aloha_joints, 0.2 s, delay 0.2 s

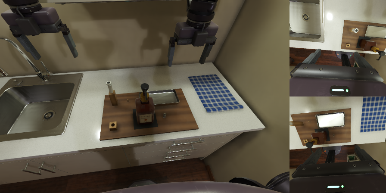R joints 152 26 -136 94 -78 52 140, 488 -202 363, 0 0 -100, 0 -100 0, 110. L joints 150 18 -144 77 -84 59 123, 528 238 399, 0 0 -100, 0 -100 0, 110. Torso joints 813. Base. Camera 134 -8 610, 64 -8 -76, -12 -99 0
[2.619, 0.315, -2.522, 1.337, -1.463, 1.032, 2.148, 1.00, 2.649, 0.450, -2.378, 1.636, -1.360, 0.904, 2.452, 1.00, 0.813, 0.000, 0.000, 0.000]

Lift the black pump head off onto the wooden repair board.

[2.615, 0.387, -2.455, 1.459, -1.371, 0.938, 2.264, 1.00, 2.619, 0.432, -2.329, 1.649, -1.345, 0.891, 2.520, 0.64, 0.814, 0.000, 0.000, 0.000]
